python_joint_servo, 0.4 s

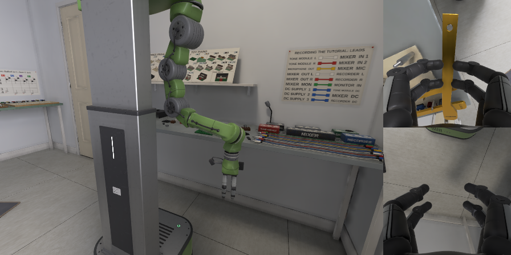R joints 101 -29 25 85 151 97 37, 36 -434 660, 0 0 -100, 98 22 0, 60, tips 18 -38 147, 18 38 147, -18 38 147, -18 -38 147. L joints 41 -9 49 71 123 144 58, 389 461 860, 0 -1 -100, -91 42 0, 13, tips 18 15 129, 18 -13 130, -18 -14 130, -18 15 130. Torso joints 725. Base. Camera -652 -575 1107, 88 41 -24, 43 -90 2
right.servo_j([1.761, -0.499, 0.440, 1.475, 2.627, 1.700, 0.645])
right.gripper.move(0.060)
right.move_thumb(0.018, -0.038, 0.147)
right.move_index(0.018, 0.038, 0.147)
right.move_middle(-0.018, 0.038, 0.147)
right.move_ring(-0.018, -0.038, 0.147)
left.servo_j([0.709, -0.164, 0.852, 1.243, 2.154, 2.510, 1.006])
left.gripper.move(0.013)
left.move_thumb(0.018, 0.015, 0.129)
left.move_index(0.018, -0.013, 0.130)
left.move_middle(-0.018, -0.014, 0.130)
left.move_ring(-0.018, 0.015, 0.130)
torso.move(0.725)
base.move(0.000, 0.000, 0.000)

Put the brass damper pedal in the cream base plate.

right.move_thumb(0.018, -0.039, 0.147)
left.servo_j([0.681, -0.150, 0.913, 1.142, 2.201, 2.450, 0.534])
left.gripper.move(0.000)
left.move_thumb(0.018, 0.001, 0.120)
left.move_index(0.019, 0.010, 0.114)
left.move_middle(-0.017, 0.012, 0.112)
left.move_ring(-0.017, -0.011, 0.111)
